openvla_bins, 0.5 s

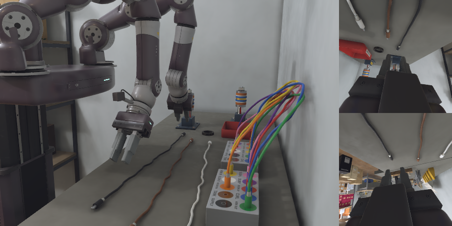R -127 114 786, -29 86 -42, 90 10 -42, 27. L 56 19 1261, 14 64 76, -97 -8 25, 27. Base. Camera 1257, 0 -98 -20

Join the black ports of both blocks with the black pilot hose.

109 158 131 105 112 132 73 126 152 168 149 147 120 74 128 128 128
